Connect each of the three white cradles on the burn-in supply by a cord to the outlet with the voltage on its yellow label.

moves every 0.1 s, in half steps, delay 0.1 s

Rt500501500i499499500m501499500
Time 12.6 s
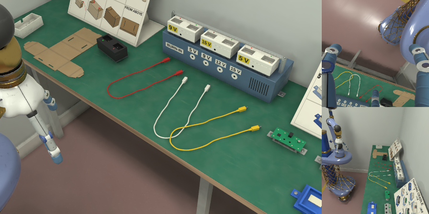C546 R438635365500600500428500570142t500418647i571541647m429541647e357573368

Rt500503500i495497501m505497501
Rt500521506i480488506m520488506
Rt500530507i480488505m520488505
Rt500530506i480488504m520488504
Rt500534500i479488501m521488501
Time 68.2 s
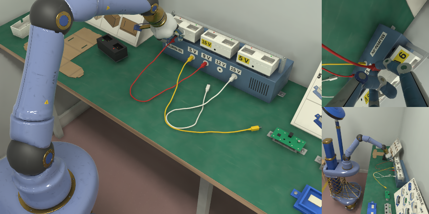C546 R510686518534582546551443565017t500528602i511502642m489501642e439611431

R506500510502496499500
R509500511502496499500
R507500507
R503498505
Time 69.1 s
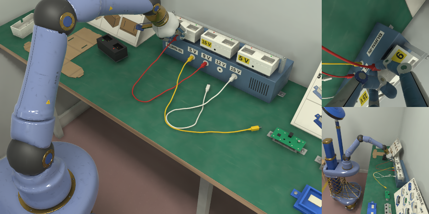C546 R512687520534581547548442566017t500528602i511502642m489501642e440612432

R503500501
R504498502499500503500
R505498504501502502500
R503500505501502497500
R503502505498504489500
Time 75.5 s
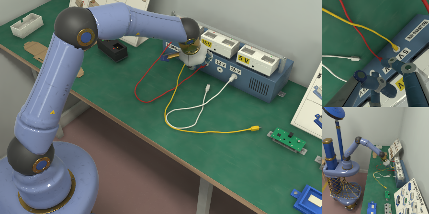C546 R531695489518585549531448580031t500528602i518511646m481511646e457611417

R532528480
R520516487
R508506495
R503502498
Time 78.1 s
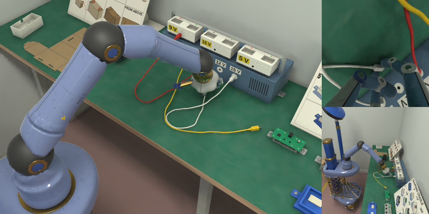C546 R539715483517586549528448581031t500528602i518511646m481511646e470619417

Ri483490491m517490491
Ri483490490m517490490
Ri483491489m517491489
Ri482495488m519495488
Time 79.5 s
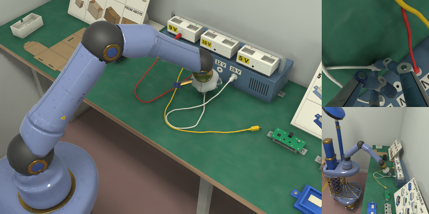C546 R539713483517586549529448581018t500528601i511502642m489502642e469618417

R497444507502510499500
R496436512502516499500
R495432518504524500500
R495432525504528500500
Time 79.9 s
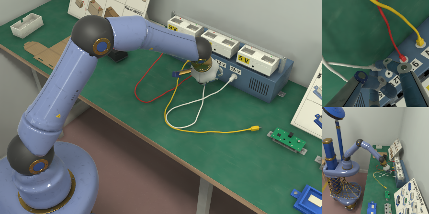C546 R539702484521585548534447578017t500528602i511502642m489502642e463614417

R495442529503530498500
R497456533503528498500
R499472529503524498500
R502480525503518498500
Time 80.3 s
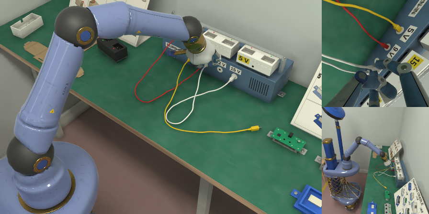C546 R538690490531583546549445567018t500528601i511502642m489502642e455611420

R502488518501510497500
R502496511
R503498505
hold
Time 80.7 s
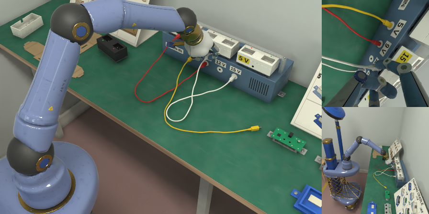C546 R539687494536583544554444563018t500528601i511502642m489502642e452611423

hold
hold
R502498503
R504498507501502502500
R508498512499502503500
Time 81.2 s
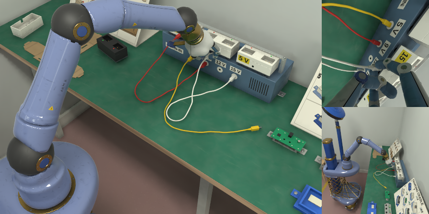C546 R539687494536582544554443563017t500528601i511502642m489502642e452611424

R511496514498502501500
R509498511
R504498507
R502498503
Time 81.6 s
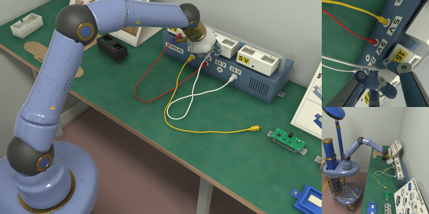C546 R541687497536583543555445562018t500528601i511502642m489502642e454614426

hold
hold
hold
R500500500498500501500
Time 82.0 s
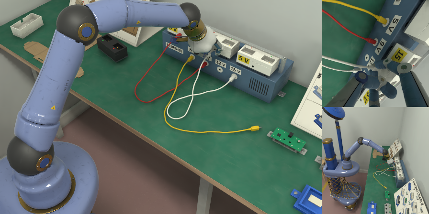C546 R541687497536583543555444562017t500528602i511502642m489502642e454614426

R501500502e499506510
R504500502
R504498502
R503498505499498491500
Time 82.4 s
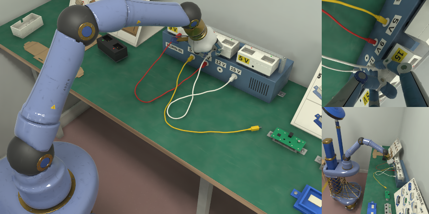C546 R542687498535584542556445563018t500528601i511502642m489502642e454615428

R504500507495496482500
R504500509491494475500
R508502512486496471500
R506502513489498472500
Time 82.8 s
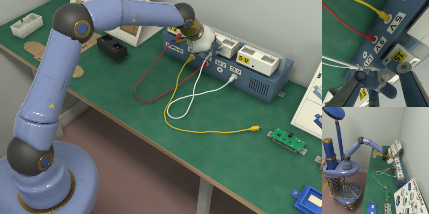C546 R542687499545580540546441567017t500528602i512500641m490501641e451614429

R507500515493498478500
R509502511506498498500
R513504509518500517500
R513504506524500527500
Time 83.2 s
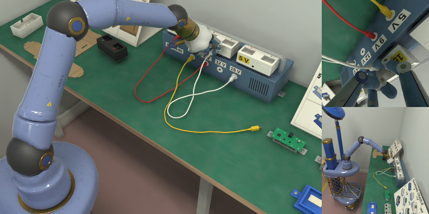C546 R543687500551576540540438567018t500528601i511497640m489498640e448614431

R510502505526500529500
R510504505526500529500
R510504505526500529500
R508504505527500530500
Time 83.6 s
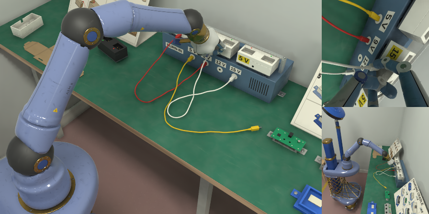C546 R544687500535577553554437556018t500528601i512497639m489498640e457614424

R508504505523500525500
R506504506506498506500
R503502508488498484500
R502502511478500474500
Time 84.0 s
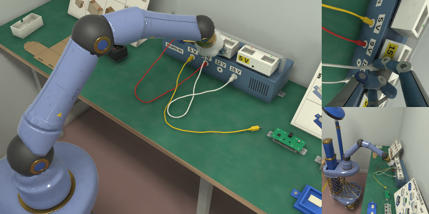C546 R544686500527576560560438551018t500528602i512497640m490498640e464616420

R504502509478500474500
R504502509486500483500
hold
hold
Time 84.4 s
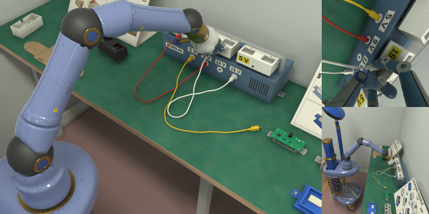C546 R544686501538577551550436559018t500528601i512497639m490497640e457615424

R501502502494500502500
R498502497489500505500
R496502493488500508500
R495500492488500508500
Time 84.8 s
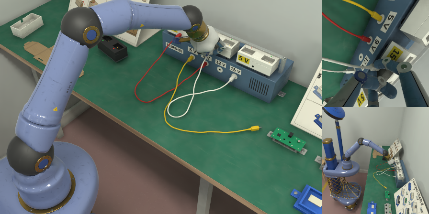C546 R543686500537580547552441562017t500528602i511500641m489500641e457615425

R496500493492500505500
R496500493495502503500
hold
hold
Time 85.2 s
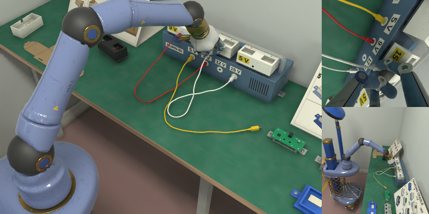C546 R543687499534584543554445564018t500528601i512504642m490504643e457616427

hold
Ri508505499m492505499
Rt500500501
Ri508504498m492504498
Ri510505499m490505499
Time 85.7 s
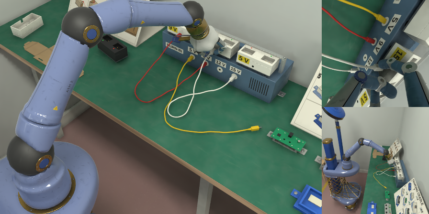C546 R543687498534584542554446564026t500528602i517508641m485508641e456616427

Ri503503503m495503503
Rt500500499i498501504m500501504
Rt500500498i494499503m504499503
Ri496499503m503499503
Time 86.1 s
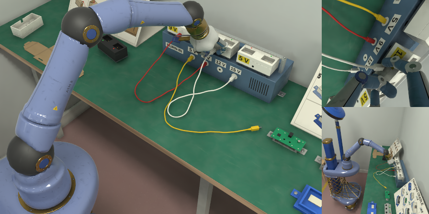C546 R542687499534584542554446564034t500528602i521511644m479511644e456616427

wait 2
Rt500500501i500500501
Rt500500502
R499498498
R495494496
R492486491
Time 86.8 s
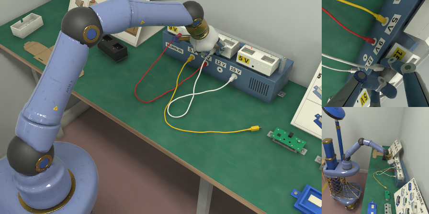C546 R542687498534584542554446564031t500528602i518510646m481510646e456616427

R485472481
R478462469
R475456454500504500500
R481456444498508501500
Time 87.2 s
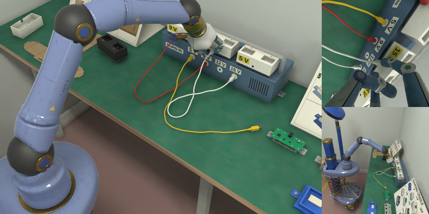C546 R539681495534584543554445564031t500528602i518510646m481510646e453611423

R495466432499514503500
R508482424498522501500
R530504417497530502500
R548520415497536502500
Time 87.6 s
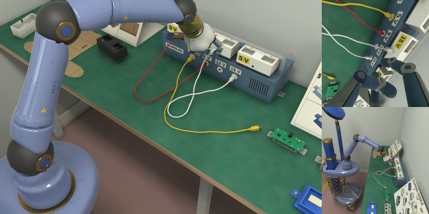C546 R538675483537584540559446560031t500528602i518510646m481510646e446605415

R563536412497542502500
R567544412498544501500e523520525
R570550413497542499500
R570556417497536499500
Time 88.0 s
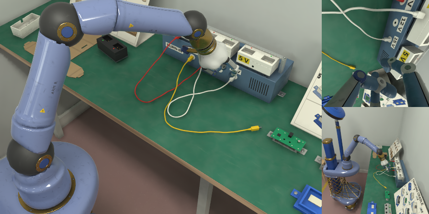C546 R551681462546585525576448539031t500528602i518510646m481510646e450607417

R565558423497528499500
R558556432498522501500
R545550445500514500500
R535544458
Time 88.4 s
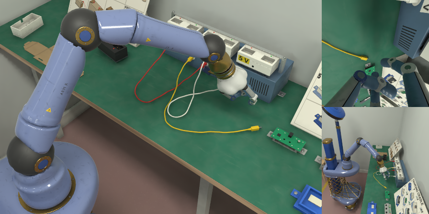C546 R565693445549586514583449522031t500528602i518510646m481510646e459614420

R522532472499502498500
R514520484
R506510494
hold
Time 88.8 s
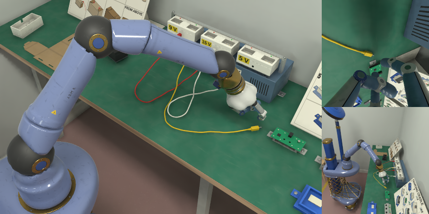C546 R571700439550586512583449520031t500528602i518510646m481510646e465617419

hold
hold
R499506498500502500500
R499518498
R499532498500504500500
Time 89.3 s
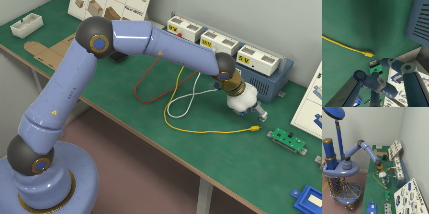C546 R571702438550586512583448519031t500528602i518510646m481510646e466617420

R499540498500506500500
R499542498500506500500
R499540498500504500500
R499528498
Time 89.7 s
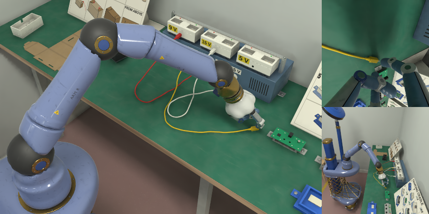C546 R571708438550586510584449517031t500528602i518510646m481510646e468620421

R500516500
R500508500
hold
hold
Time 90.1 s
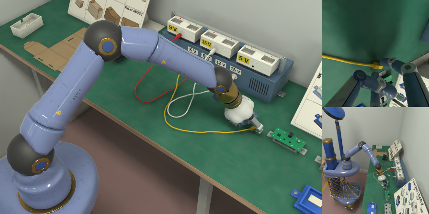C546 R571714438551586509584448516031t500528602i518510646m481510646e469622422

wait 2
R498502501
R498506501
R500506500500498500500
hold
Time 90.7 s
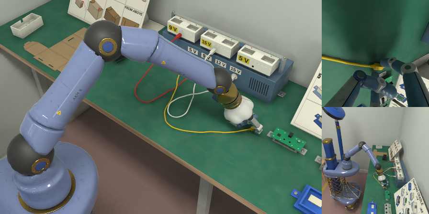C546 R571715438551586509584448516031t500528602i518510646m481510646e469622422

R499500498
hold
hold
R500500500
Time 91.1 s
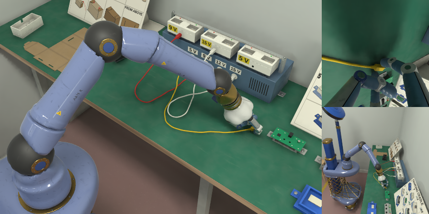C546 R571715438551586510584448517031t500528602i518510646m481510646e469622422

Ri491496500m509496500
Ri483490490m517491490
Ri483490490m517490490
Ri483490489m517490489
Ri482495488m518494488
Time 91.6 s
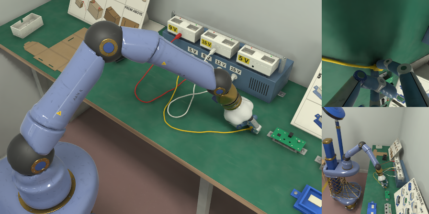C546 R571715438551586510584448517018t500528602i511503643m489504643e469622422

Ri480499488m519497488
Rm519499489
Rt500500499i480500489
Rt500500498
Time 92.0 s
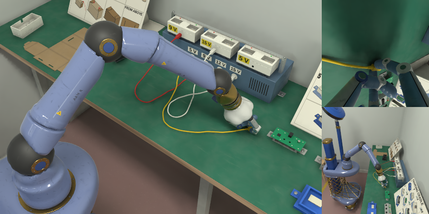C546 R571715438551586510584448517017t500528603i511500642m489501642e469622422

hold
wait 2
R500492500
R500482500
R498464501500498500500
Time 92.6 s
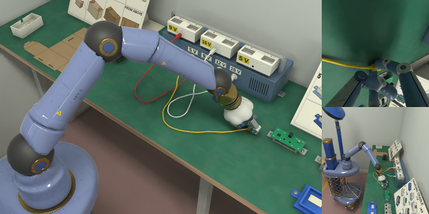C546 R571715438551586510584448516017t500528600i511500642m489501642e469621422

R496448505500494500500
R490434514502486499500
R482426521501478497500
R474420531502466496500
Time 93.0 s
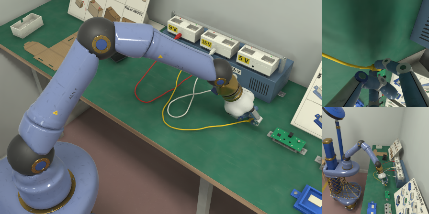C546 R570706439551586512583448519017t500528601i511501642m489501642e466617419

R468420539504454495500
R466432548504446495500
R471448559506444494500
R485468566507450496500
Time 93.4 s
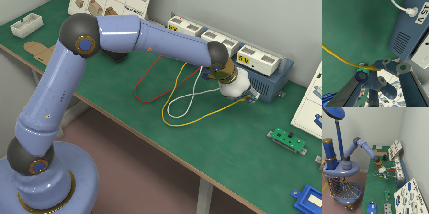C546 R563688448547583529571444544017t500528600i511501642m489501642e460609409

R502482565506460498500
R516500566504472500500
R526512559502482499500
R530518550502490499500e536536530
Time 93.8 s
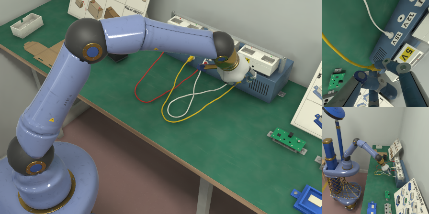C546 R561683460539581544555441560017t500528600i511501642m489501642e465612408

R529518538
R521512525
R511506514
hold
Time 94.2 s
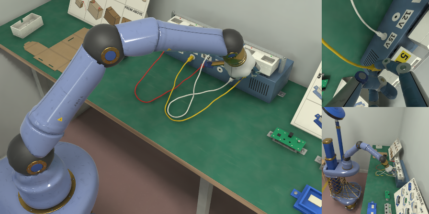C546 R567687471536581547551441563017t500528600i511501642m489501642e471618413

hold
hold
hold
hold
R504498502
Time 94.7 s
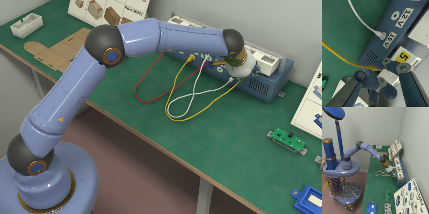C546 R568687471537580547551440562017t500528600i511501642m489501642e471619413

R508496505
R511496510502498499500
R511496514
R509498511
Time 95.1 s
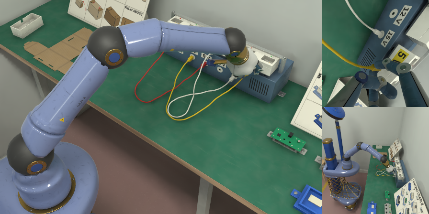C546 R569687473537580548550440562017t500528601i511501642m489501642e472620414

R504498507
hold
R501500502
hold
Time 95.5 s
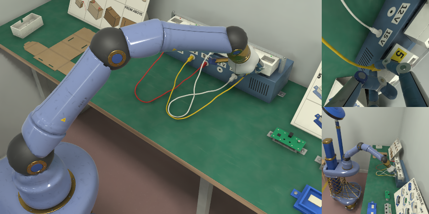C546 R570687474537580548550440562017t500528600i511501642m489501642e474622415

hold
hold
R503498501
hold
R502500503499500498500
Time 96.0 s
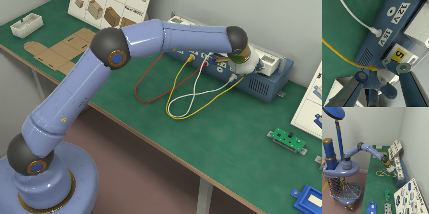C546 R571686474537580548550440562017t500528601i511501642m489501642e474622415

R503500505498500489500
R505502508495502482500
R506502510491504475500
R506500513488502470500
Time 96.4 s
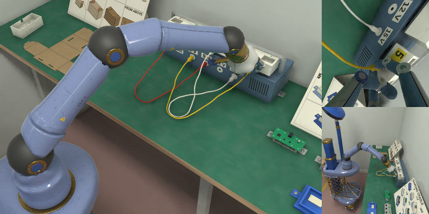C546 R571687475542578546546438563017t500528600i511500642m489501641e472621416

R506500513489500472500
R509500513494500480500
R510502512506500498500
R511502510518500517500
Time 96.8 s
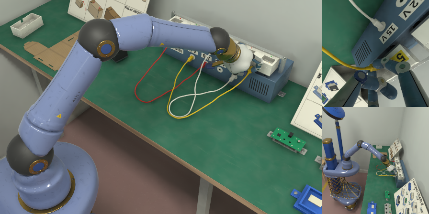C546 R572686476556572541535434567018t500528601i511495640m489498640e467618418

R513502509524500527500
R511504510527500528500
R510504508527498528500
R508504509526498529500
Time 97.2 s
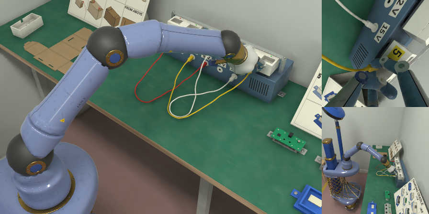C546 R573686477545573552546432557019t500528600i511493638m489498639e473621413

R508506509527500530500
R508506509523500525500
R505504511506498506500
R504504514488498484500
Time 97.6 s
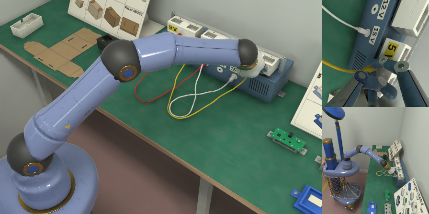C546 R573686477530571564560434545019t500528600i510492638m489498639e481626408

R502502515478500474500
R502502515478500474500
R504500514486500483500
hold
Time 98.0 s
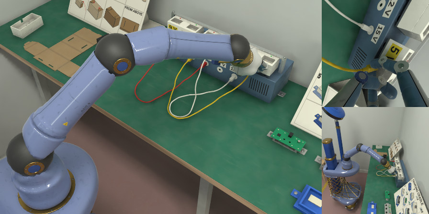C546 R573686477540573555550432554019t500528601i510491638m489498639e476623412

hold
hold
R502502506494500502500
R498500501489500505500
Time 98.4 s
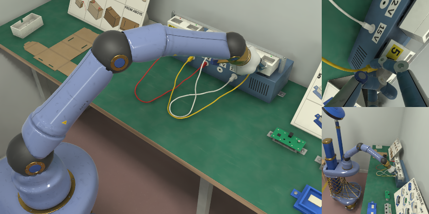C546 R573686477542573554548432555019t500528600i510491637m489498639e475622412

R496500500488498508500
R493500497491498508500
R496500498492500505500
R496498498495500503500
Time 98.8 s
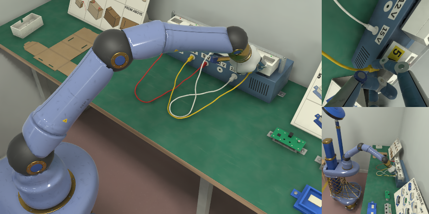C546 R572687476538579548550438560017t500528601i510496640m489502641e475623415

hold
hold
hold
R499500503
R498500504
